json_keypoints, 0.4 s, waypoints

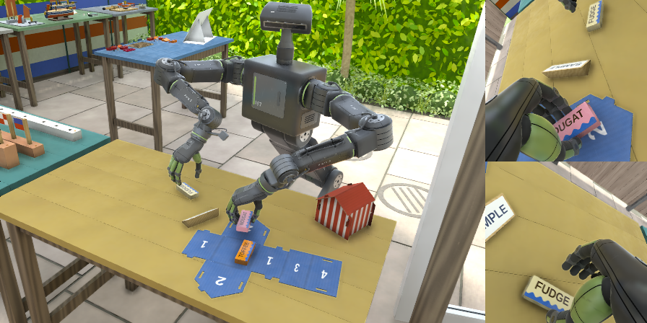R 485 -10 864, 0 1 -100, 99 -10 0, 59, tips 15 10 124, 21 84 125, 4 84 125, -12 85 122, -27 87 109. L 497 275 854, -1 0 -100, -50 87 0, 31, tips 15 -24 124, 21 -70 125, 4 -70 125, -12 -69 121, -27 -67 110. Base. Camera 1270 965 1578, -65 -60 -46, -69 72 5
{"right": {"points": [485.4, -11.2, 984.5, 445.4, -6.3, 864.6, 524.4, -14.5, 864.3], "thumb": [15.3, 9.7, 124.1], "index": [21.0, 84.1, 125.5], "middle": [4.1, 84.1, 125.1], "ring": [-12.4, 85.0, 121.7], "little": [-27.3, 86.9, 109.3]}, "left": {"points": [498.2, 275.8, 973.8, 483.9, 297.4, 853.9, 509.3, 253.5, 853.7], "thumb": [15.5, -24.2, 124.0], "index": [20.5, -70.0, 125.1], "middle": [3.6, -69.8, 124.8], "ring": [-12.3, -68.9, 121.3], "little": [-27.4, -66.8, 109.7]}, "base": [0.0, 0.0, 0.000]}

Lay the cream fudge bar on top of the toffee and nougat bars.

{"right": {"points": [485.4, -11.3, 984.2, 445.1, -6.8, 864.4, 524.7, -14.1, 864.0], "thumb": [15.4, 9.3, 124.1], "index": [21.0, 84.3, 125.5], "middle": [4.1, 84.6, 125.2], "ring": [-12.4, 85.1, 121.7], "little": [-27.3, 87.0, 109.2]}, "left": {"points": [581.5, 294.1, 977.4, 572.8, 311.0, 857.5, 588.9, 278.2, 857.3], "thumb": [14.5, -37.2, 121.0], "index": [20.3, -61.7, 123.3], "middle": [3.7, -66.7, 124.0], "ring": [-12.2, -67.1, 120.8], "little": [-27.3, -66.7, 109.7]}}
